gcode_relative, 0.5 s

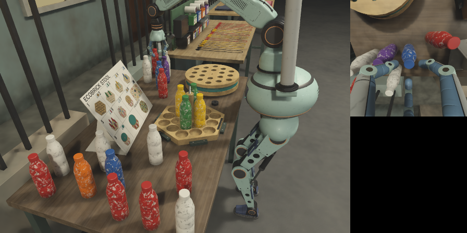R 607 -98 216, 0 0 -100, 50 87 0, 49, tips 0 -33 146, 29 16 147, -28 16 146. Base. Camera 12 1261 724, 30 -79 -54, -94 -33 -4

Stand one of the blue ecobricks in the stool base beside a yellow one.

G91 G1 X3.3 Y2.1 Z-34.5 A0.0 B0.0 C0.0 S38.7
M100 (thumb) 0.0 4.9 0.5
M100 (index) -5.7 -3.5 -0.1
M100 (middle) 5.3 -2.8 0.6
